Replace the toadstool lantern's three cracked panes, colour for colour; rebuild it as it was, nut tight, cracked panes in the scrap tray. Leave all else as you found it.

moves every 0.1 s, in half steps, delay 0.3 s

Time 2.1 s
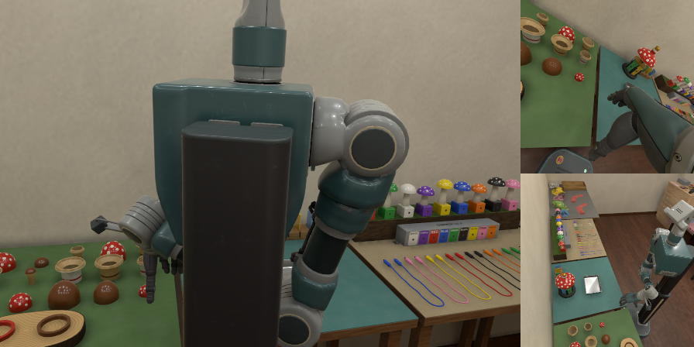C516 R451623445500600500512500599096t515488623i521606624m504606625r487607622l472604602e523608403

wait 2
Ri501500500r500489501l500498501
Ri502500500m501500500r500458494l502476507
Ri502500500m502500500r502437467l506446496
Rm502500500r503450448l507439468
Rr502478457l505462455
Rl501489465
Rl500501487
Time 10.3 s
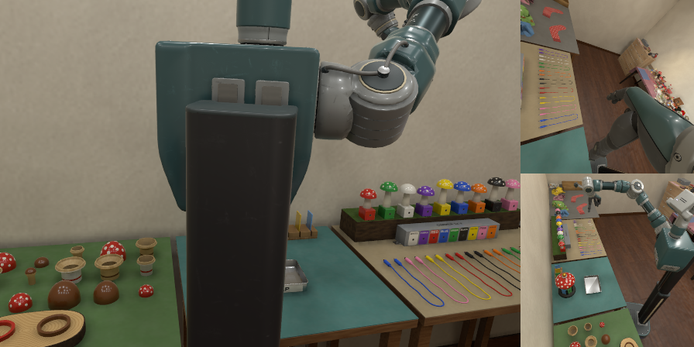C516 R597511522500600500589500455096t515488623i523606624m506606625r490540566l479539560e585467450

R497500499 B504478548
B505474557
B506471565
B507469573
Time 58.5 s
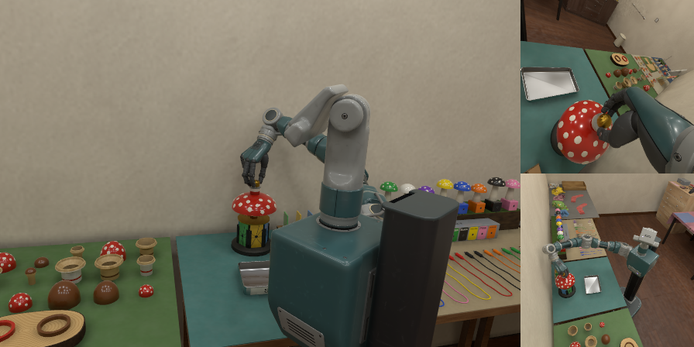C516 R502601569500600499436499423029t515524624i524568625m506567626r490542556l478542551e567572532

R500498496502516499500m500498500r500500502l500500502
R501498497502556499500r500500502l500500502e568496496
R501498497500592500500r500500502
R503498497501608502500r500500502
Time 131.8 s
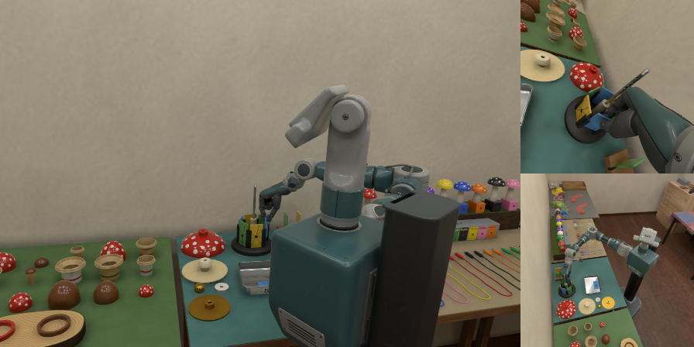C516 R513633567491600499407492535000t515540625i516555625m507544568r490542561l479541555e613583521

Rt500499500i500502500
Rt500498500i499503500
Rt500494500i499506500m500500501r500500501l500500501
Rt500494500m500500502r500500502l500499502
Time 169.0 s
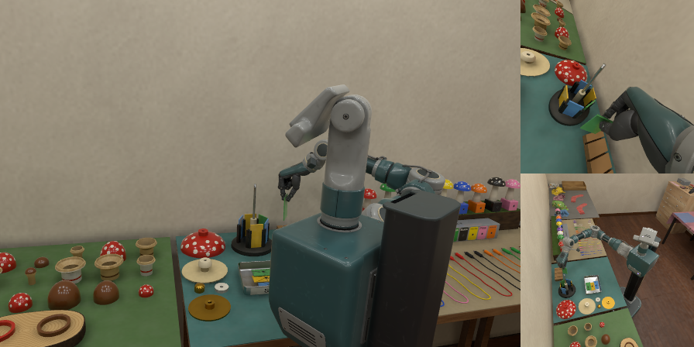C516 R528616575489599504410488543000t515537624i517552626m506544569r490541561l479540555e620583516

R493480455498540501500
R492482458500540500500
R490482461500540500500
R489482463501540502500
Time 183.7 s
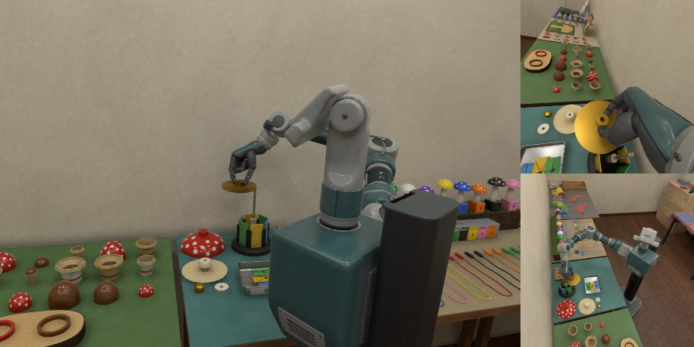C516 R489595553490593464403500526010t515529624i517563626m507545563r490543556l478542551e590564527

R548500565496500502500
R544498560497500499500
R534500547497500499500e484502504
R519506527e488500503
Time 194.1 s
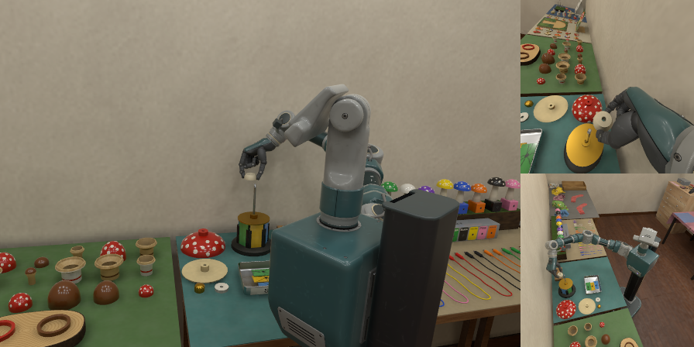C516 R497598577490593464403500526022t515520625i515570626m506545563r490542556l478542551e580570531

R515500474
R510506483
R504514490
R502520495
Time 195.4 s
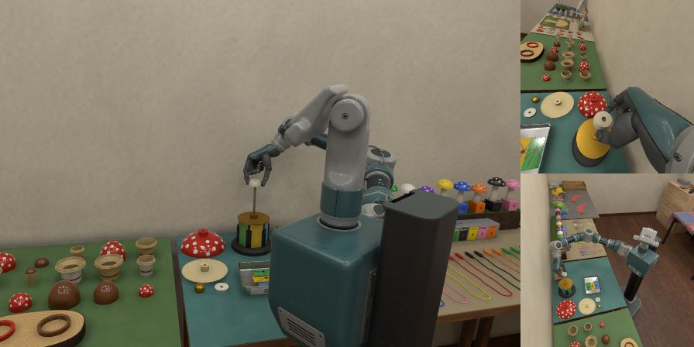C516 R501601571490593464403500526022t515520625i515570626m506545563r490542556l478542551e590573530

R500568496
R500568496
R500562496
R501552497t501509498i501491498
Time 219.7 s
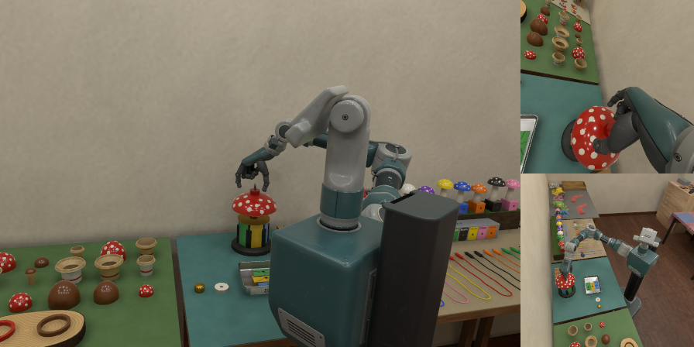C516 R498604558499600498405500531044t515506622i515587622m506544574r490540566l479539560e599569526

R473566412500512500500t500502497i500499499m500500499e479494506
R475570413500512500500t500507495i501494499m500500498r500500498l500501498e471496509
R476574415500512500500t499499498i500500498m500500501r500499500l500500501
R475576417500512500500t500500501i501498498m501500500r500500499l501500500
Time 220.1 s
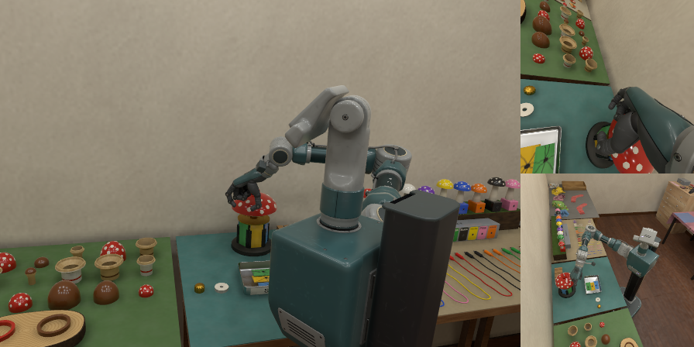C516 R493616540499600499408500539031t516515613i515579614m506544574r490540565l479539559e598569526

R477578421500512500500t500496499i499505499m500500501r500500501l500500501
R477580423500512500500t501500499i500501500
R478580425500512500500t500505498i500495499m500500498r500500499l500500498e421522517
R477580427500512500500t501510498i502489498m500500497r500500497e415526515
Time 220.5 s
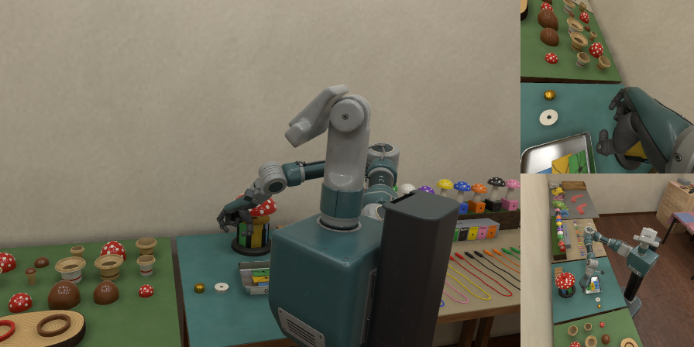C516 R488631523500600500412500547028t515517609i516577611m506544574r490540565l479539559e590569529

R481570437500512500500t500497500i500502499m500500501r500500501l500500501e423528512
R486556450500510500500i500506498e438530508
R492530469i499507499
hold
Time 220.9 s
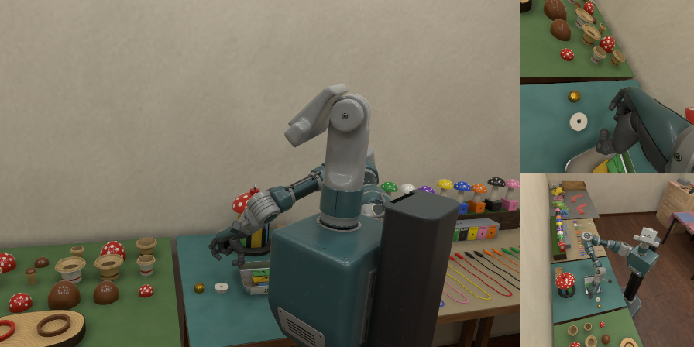C516 R483648509500600500416500554022t516521607i516573610m506544572r490540564l479539558e574573532

hold
hold
hold
R501512497t500503498i500496499
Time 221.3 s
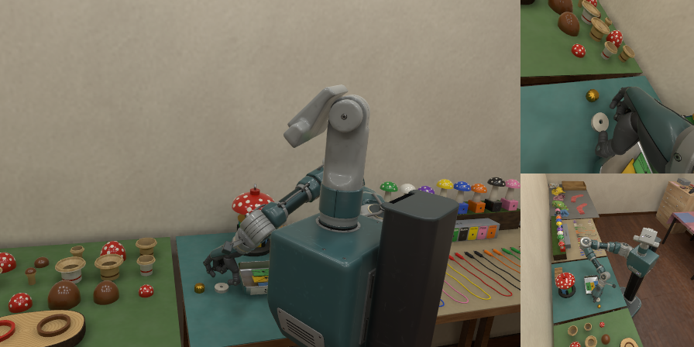C516 R481656502500600500418500557031t516515608i516579608m506544574r490540566l478539560e565577533

R501524497t501504498i501495499
R501532497t500504499
R501528497t501505500i501495500
R501522497t500504500i500495500
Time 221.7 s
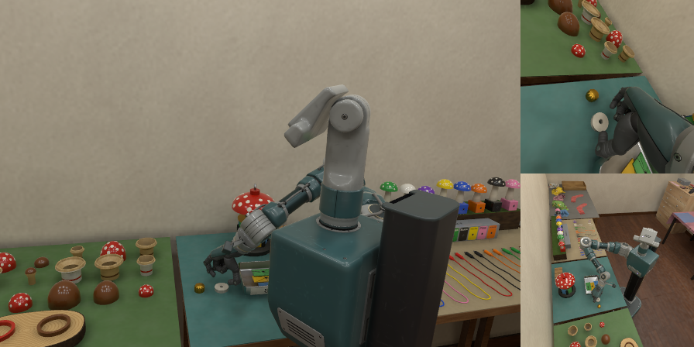C516 R481656502500600500418500557030t516516607i516578608m506544574r490540566l478539560e565578533

R501514497i500495500
Rt500498500i500499500
Rt500501500i500497499m500500499r500500499l501500499
Rt500504499i501495498m500500497r500500497l501500497
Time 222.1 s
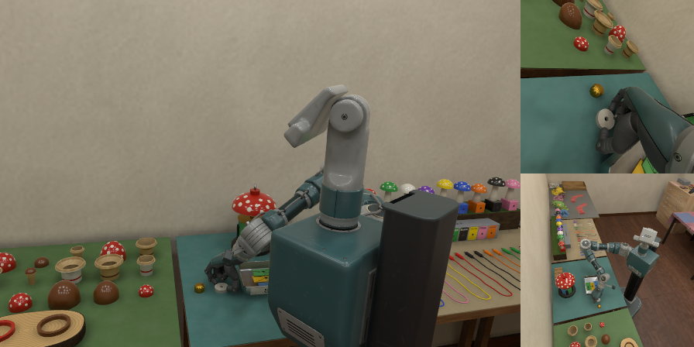C516 R481662502500600500418500557021t517521606i517572608m506544574r490540566l478539560e564582533

R499500498t500506499
Ri501493498m500500497r500500497l501500497
Rt501506499m500500497r500500497l501500498
R499498498m500500497r500500497l501500498
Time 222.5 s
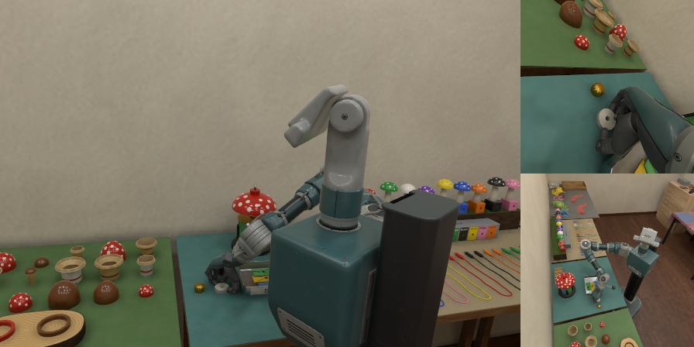C516 R481663502500600500418500557021t516521606i517570607m506544573r490540565l479539559e564582533

R501496497m500500497r500500497l500500498
R501492497
R498488496t500506498m500500497r500501497l500500498
R498482496e502482499
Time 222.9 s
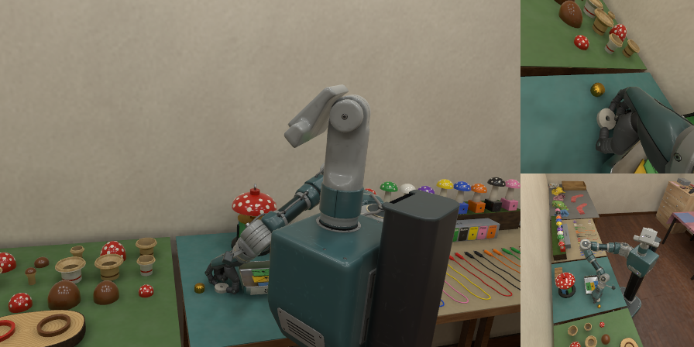C516 R481663502500600500418500557020t517522607i517570607m506544569r490540561l479539555e564582533

R500466504m500500497l500501498
R502446514
R504432535m500501498r499501499
R504426559
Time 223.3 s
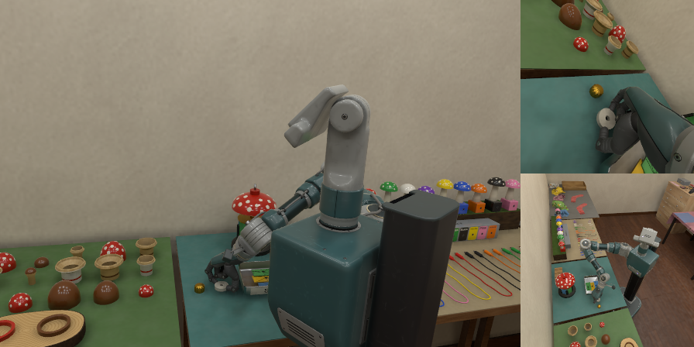C516 R481661502500600500418500557020t517522607i517570608m506544566r490541558l479539553e564581533

R506428578l500501499
R505428582r500501499e562468488
R505428582
R505428582
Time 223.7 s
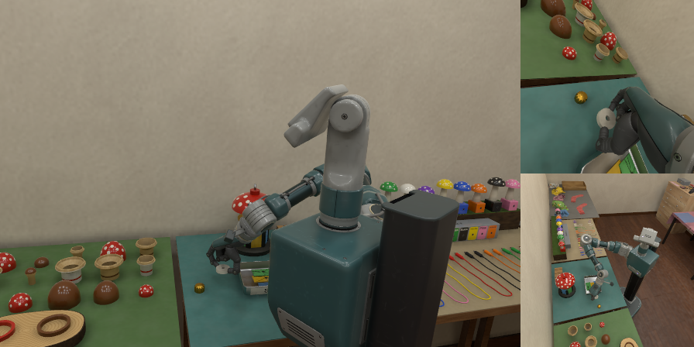C516 R482650507500600500418500557021t517522607i517570608m506544563r490541557l479540552e572574532

R505430582
R505430582502500499500
R507428581
R509430581e516484491
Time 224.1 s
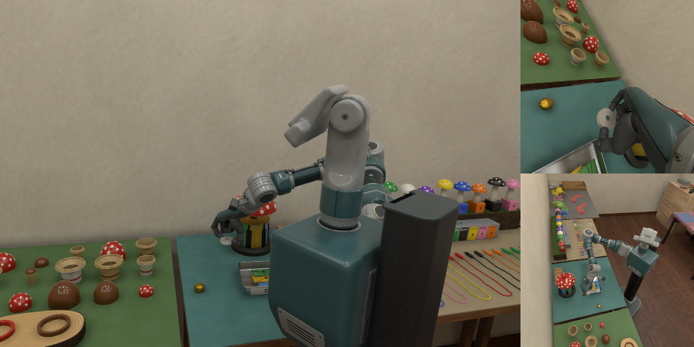C516 R483636524500600500418500557021t517522607i517570608m506545563r490542556l478541551e584568530

R512428582
R515428580
R521428578502492499500
R529430577502480499500
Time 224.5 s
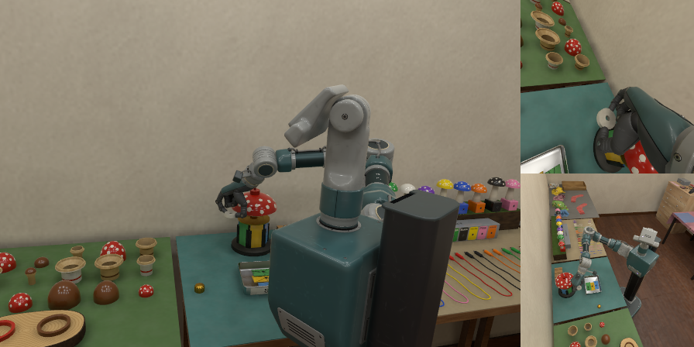C516 R484620543500600500418500557021t517522607i517570608m506545563r490542556l478541551e588566528

R536432572502470499500
R544436566502466499500
R546452555502466499500
R541474544501468502500
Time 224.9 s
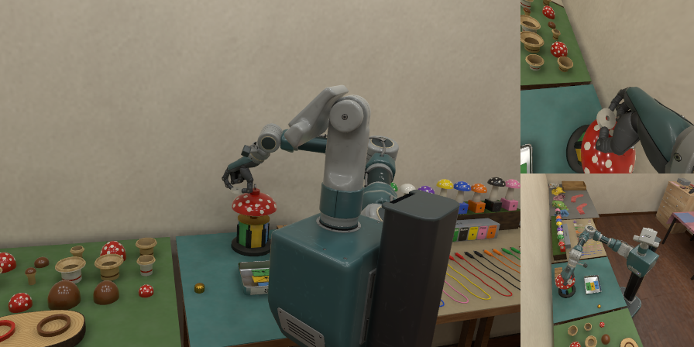C516 R488605560500600500415500552021t517522607i517570608m506545563r490542556l478541551e590565527

R530504531500476500500e503508501
R518530517
R506534504
R504522498
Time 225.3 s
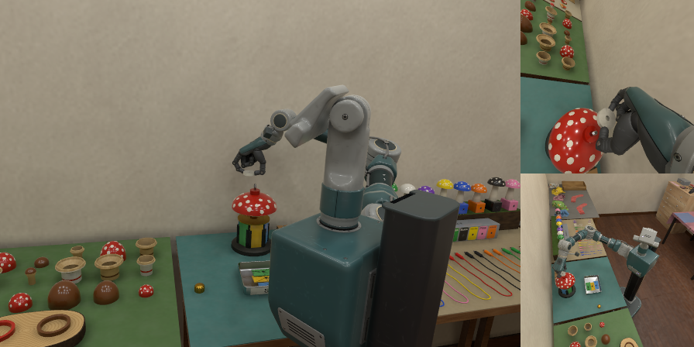C516 R497596572500600500405500531021t517522607i517570608m506545563r490542556l478541551e591566528

R501504497
hold
hold
R507498484
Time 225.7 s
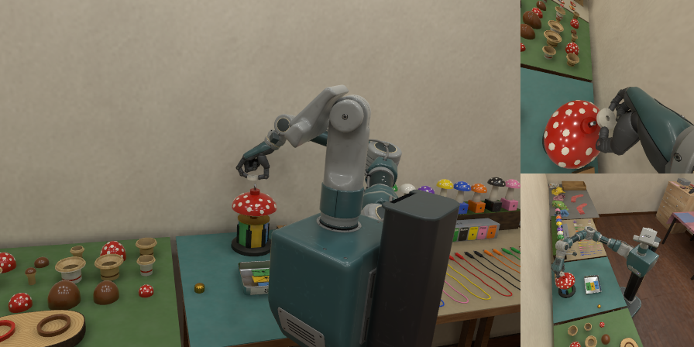C516 R499601575500600500403500526021t517522607i517570608m506545563r490542556l478541551e592568528

R513500473
R513504473t498505498r500501500
R507510480
R503516490
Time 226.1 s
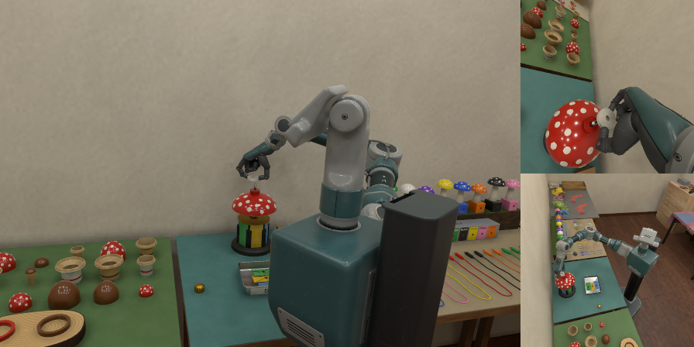C516 R500601573500600500404500526021t517522607i517570608m506545563r490542556l478541551e593568528

R500518496500498500500
R498512496
hold
hold
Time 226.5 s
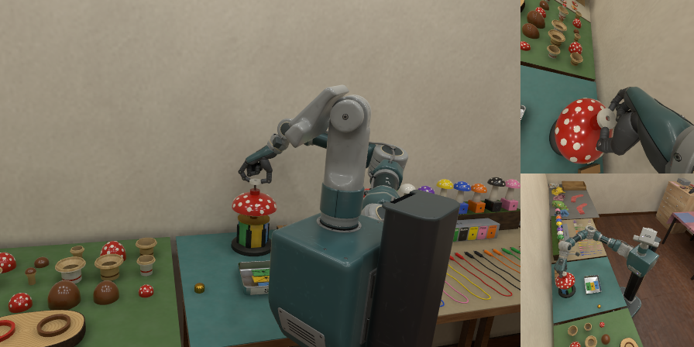C516 R502604570500600500404500526021t516522606i517571608m506545563r490543556l478541551e596570527

R501498497
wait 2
R500512496
R500524496t500504499i501494499
R501524497t500501500i500498500
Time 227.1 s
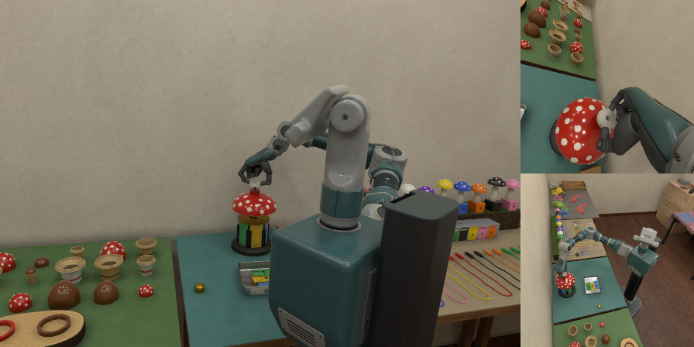C516 R502605570500600500403500526021t516522606i517571608m506545563r490543556l478541551e597571527

R499514498t500499500i500501500
Rt500498500
Ri500502499
Rt500497500i500502500
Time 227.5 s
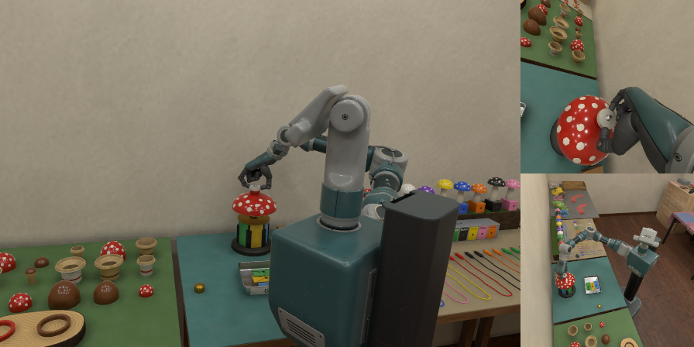C516 R502609570500600500403500526021t516522607i517571608m506545563r490543556l478541551e597572527

Rt497494501i499506500m500500502r500499501l500499501
Rt499495501m500499506r500500503l501498503
R501494497m500500506r500498506l501498505
R501476497m500500506r500499503
R500458496t501500500m500500505r500497504
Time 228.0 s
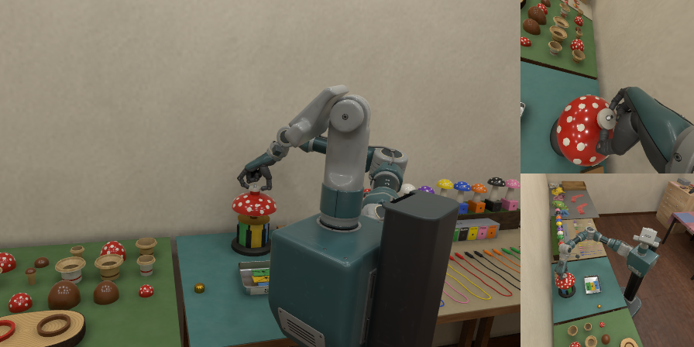C516 R501609570500600500403500526027t515518607i516575608m506545563r490543556l478541551e597572527

R498448496m500499504r500498503l500500502
R498454496m500499503r500499503e491482499
R501472497r500500502l500500502e497484497
Rm500500501l500500502e499492498
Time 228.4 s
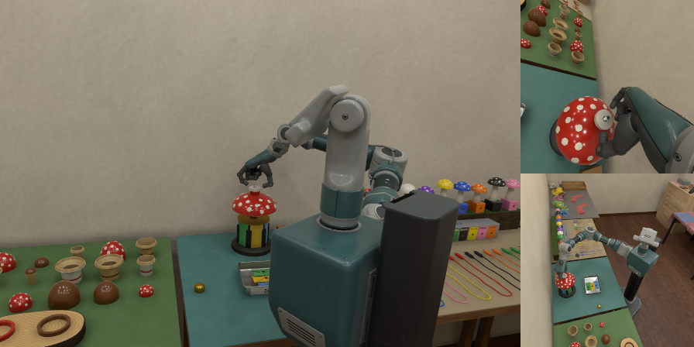C516 R502605570500600500403500526032t515515608i516578608m506544571r490541562l479539556e597571527

R501498497r500501502
hold
hold
Rt500500501i500502503m500500501
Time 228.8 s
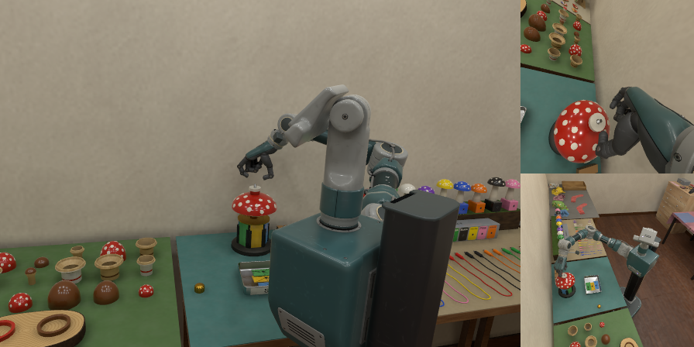C516 R502599570500600500403500526031t516515608i516578608m506543574r490540565l478539558e596568527

Rt501495509i501508511m499501514
Rt502486515i502518516m499512534
Rt501478513i506522512m499542546
Rt500480506i507514505m501553534
Rt500488501i505507500m501543515
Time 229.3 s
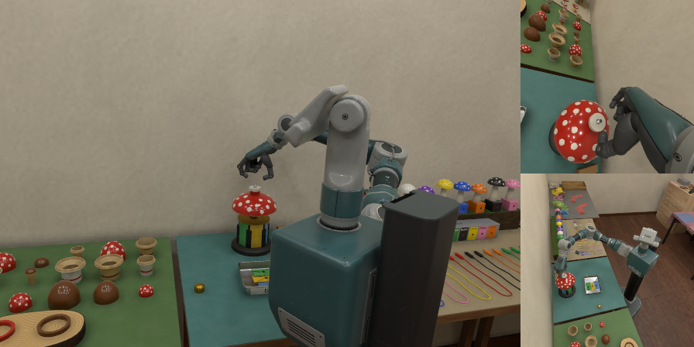C516 R502599570500600500403500526034t516514611i516582613m506543578r490540566l478539559e596568527

Rt498494499i503502499m501527502
hold
hold
Ri500501500
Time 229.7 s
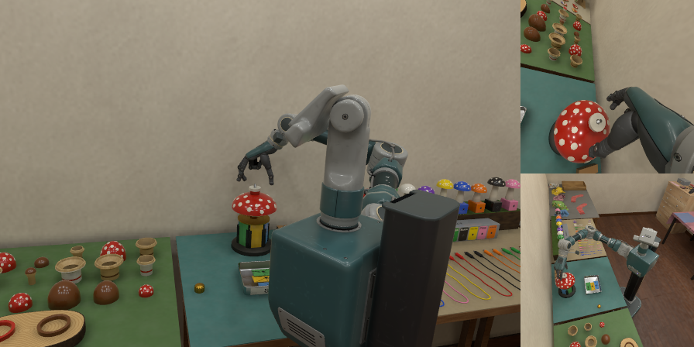C516 R502599570500600500403500526094t517490623i523604625m506593626r490540566l478539559e596568527

hold
hold
hold
hold
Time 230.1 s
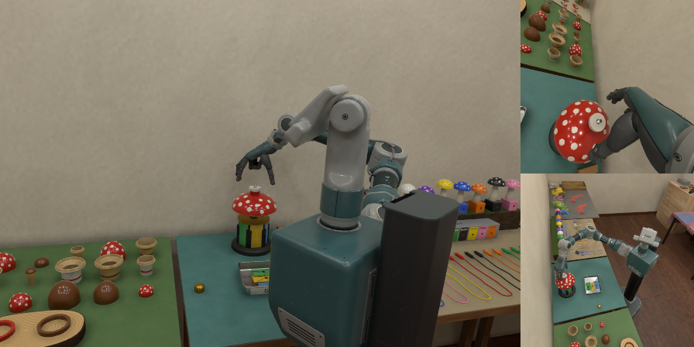C516 R502599570500600500403500526096t515488623i524605624m506606625r490540566l478539559e596568527

R498498494t500502501i500497501
R492492481500498500500t500512502i500491501m500494500
R482488462500496500500t500517502i500486501m500488500
R470512437500492500500i500488500m500488500
R461542419500490500500t500510500i500489500m500488500
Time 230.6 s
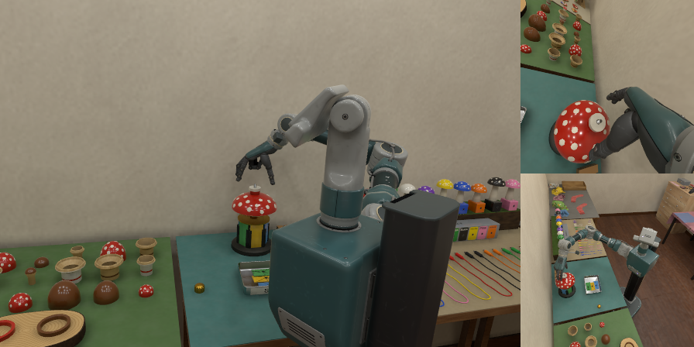C516 R501599570500600500403500526096t515489623i524604625m506606625r490540566l478539559e596568527

R456564412500488500500t500509500i500489500m500488500
R455564410500488500500t500511500i500488500m500488500e493510505
R454564409500486500500t500510500i500489500m500488500e487504505
R456564408500486500500t500508500i500495500m500495500e481504508
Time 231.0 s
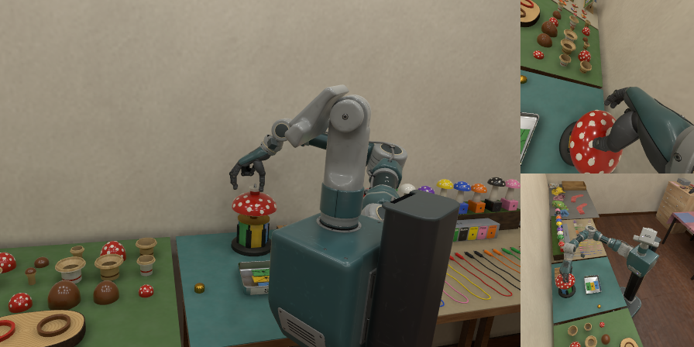C516 R495604557500600500402500520067t515506625i524587626m506590625r490540566l478539559e596569527

R456564408500488500500t500502500i500497500m500495500e471504509
R456564408500488500500t500498500m500499500e470504510
R455564410499488503500t500503499i500496499m500496499r500500499e457506511
R455564410499488503500t500502500i500499500m500498500r499500500e451506511
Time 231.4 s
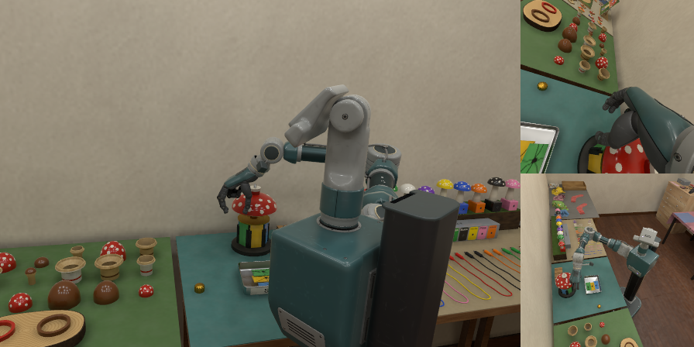C516 R486617540500600500401500511044t515518625i524576626m506578626r490540566l478539559e593570528

R457564410500488500500t500504499i500498500m500498500e444506512
R456564408500488500500t501500500i500501500e435508511
R457564410500488500500t500499500i500501500e430510509
R458564411500488500500t500499500r501500500e428516508
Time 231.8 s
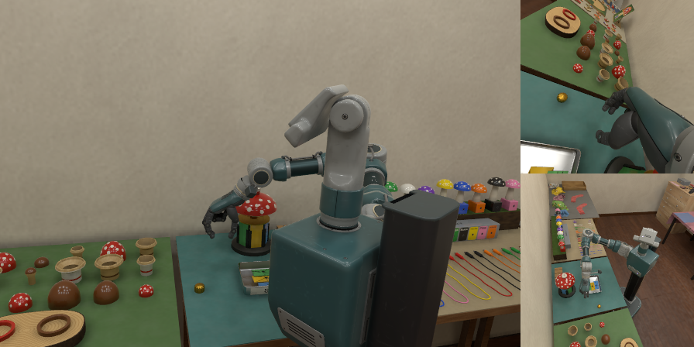C516 R477631522500600500400500503040t515519625i524573625m506575625r490540566l478539559e584570530

R463554424500488500500e432516504
R471542440499492503500e449514501
R484522466501496502500e472508501
R496508484e492506501
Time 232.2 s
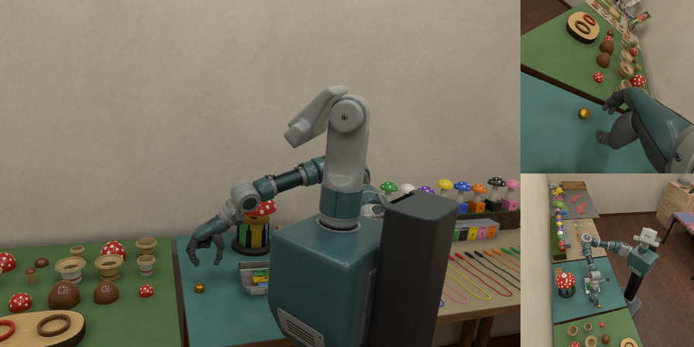C516 R468644504501600500400501494040t515519624i524574625m506575625r490540566l478539559e570572532

hold
hold
hold
R500516496t500505500i500495500m500495500
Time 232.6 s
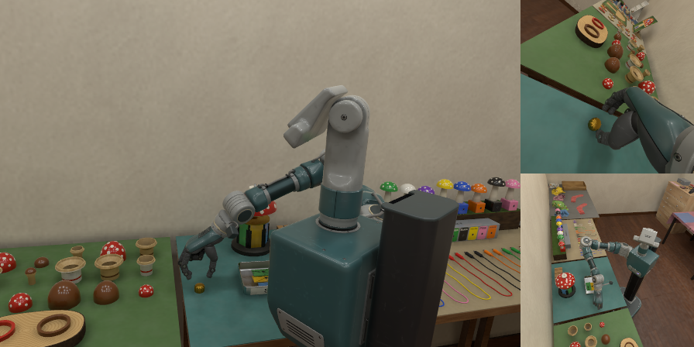C516 R465648499500600500400500491040t515519624i524574625m506575625r490540566l478539559e562574532

R502532495
R502542495i500495500m500495500
R501538497500500500500t500504500i500495500m500495500
R499528498t500504500i500495500m500495500
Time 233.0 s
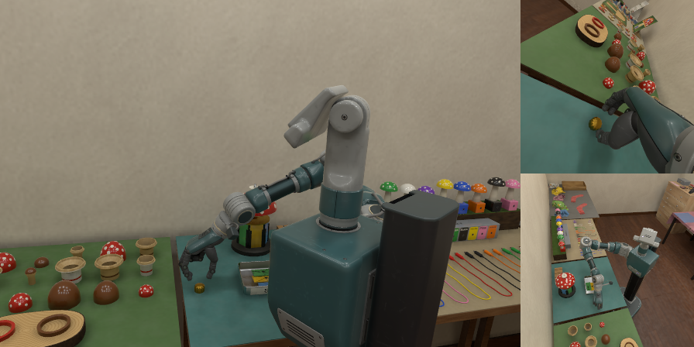C516 R465650498500600500400500492035t515521624i524572625m506572625r490540566l478539559e562574532

R499516498i500495500m500495500
R499506498t500499500i500499500m500495500
Rt500505499i500498499m500498499
Rt501513497i499495498m500496498r500500497l501500498
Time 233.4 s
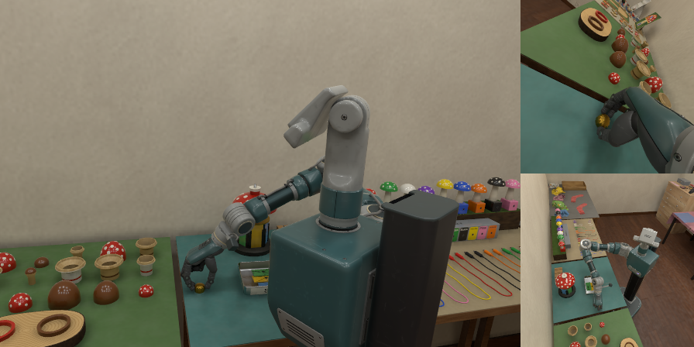C516 R466657498500600500400500492026t515526624i524566626m506566625r490540566l478539559e561579533

Rt501519495i499492498m500495497
Rm500494497r500500497l501501497
Rt501517495i499491498m500492497r500500497
R501496497t502517495i498490497l500500498
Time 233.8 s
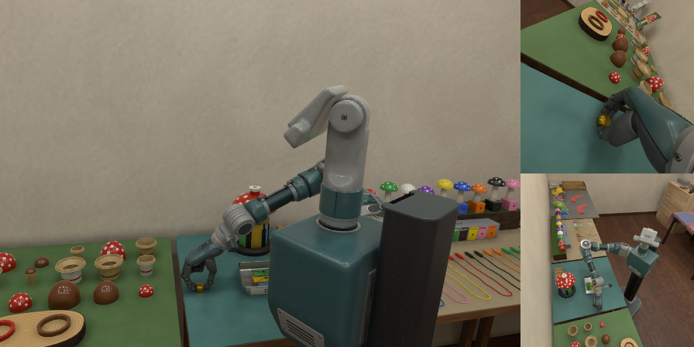C516 R465658498500600500400500492023t515527624i524565625m506564625r490540565l479539558e561580533

Rr499500497l500500498
R498492496t502518495m500491497l500500498
R498488496r500500497l500501498
R498480496r500501497l500501498
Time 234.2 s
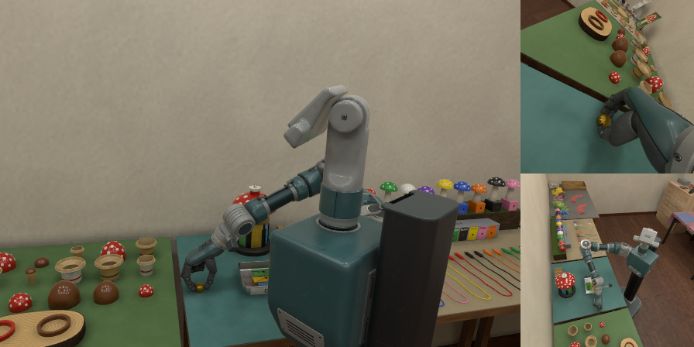C516 R466657498500600500400500492022t515528624i524565625m506565625r491540561l479540555e561580533

R504466505t503519494l500501498
R509446516500498500500
R517434536r500501499l500501499e542460496
R526430559500496500500
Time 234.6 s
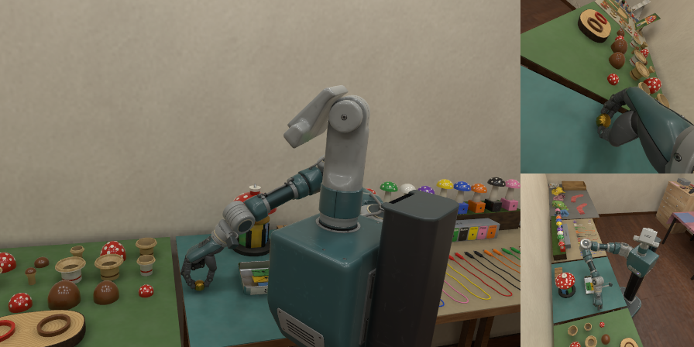C516 R465655498500600500400500491022t515528624i524564625m506564625r490541558l478541552e561579533

R535432574500494500500
R537434580500494500500i498489497r500501499
R537434580502494499500
R534434579502494499500
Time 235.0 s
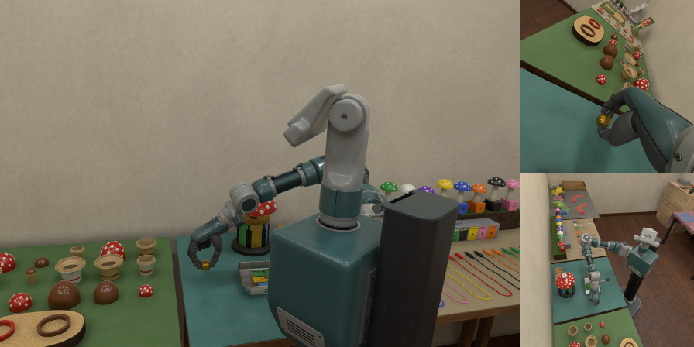C516 R469642508500600500401500489022t516528624i524565625m506564625r490542557l478542551e569572532

R536434578502494499500
R537434580500494500500
R537434580500494500500e527496493
R537434580501494497500e515490494
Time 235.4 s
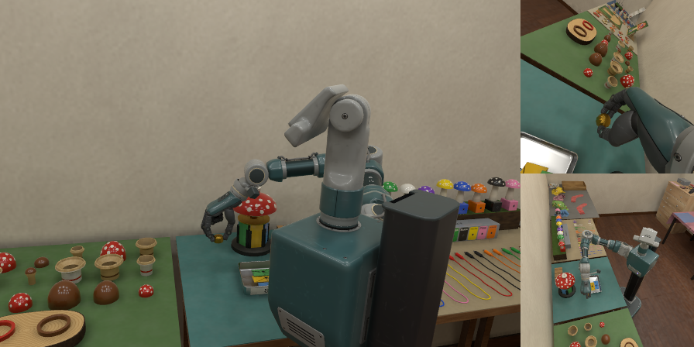C516 R476630522500600500401500486022t516528624i524565625m506564625r490543556l478542551e582572531

R535432581501494497500e507488495
R534432579
R536434578500496500500
R537434580502494499500
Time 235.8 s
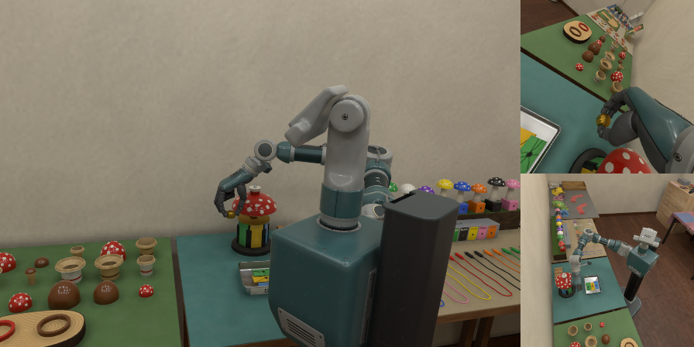C516 R485615541500600500402500481022t516528624i524565625m506564625r490543556l478542551e587571530

R537434580502494499500
R534434579502494499500
R531454565e469482504
R523488545499496498500
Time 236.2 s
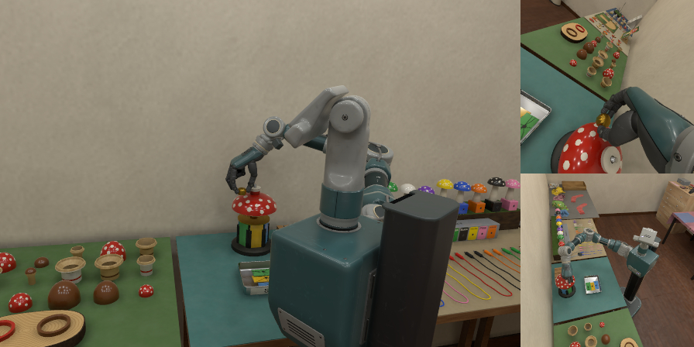C516 R492602558500600500403500477022t516528624i524565625m506564625r490543556l478542551e587570529

R514510524
hold
R500502500
hold
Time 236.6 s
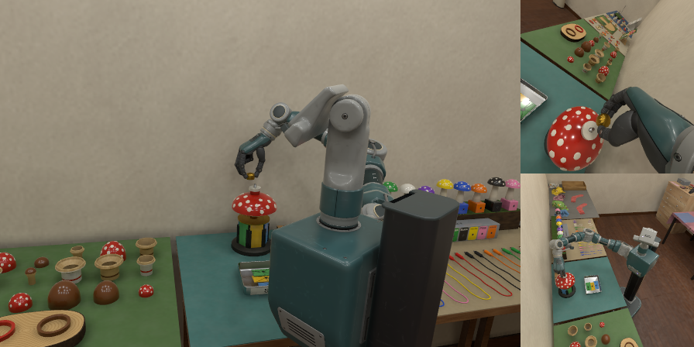C516 R497595570500600499403500474022t516528624i524565625m506564625r490543556l478542551e582567530

R500498496502500499500
hold
R503498497
R510500494
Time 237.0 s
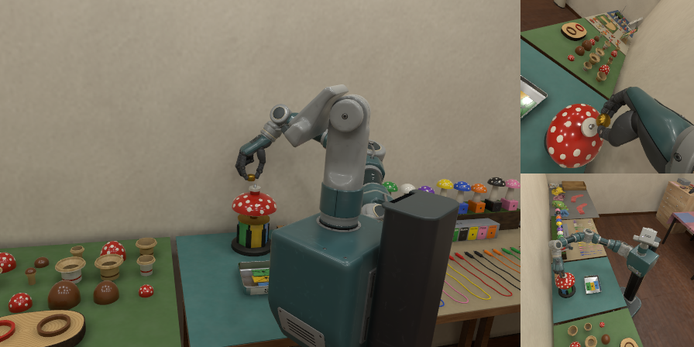C516 R498596571500600499403500474022t516528624i524565625m506564625r490543556l478542551e581567530

R517502489
R519506488
R513510490
R506518493
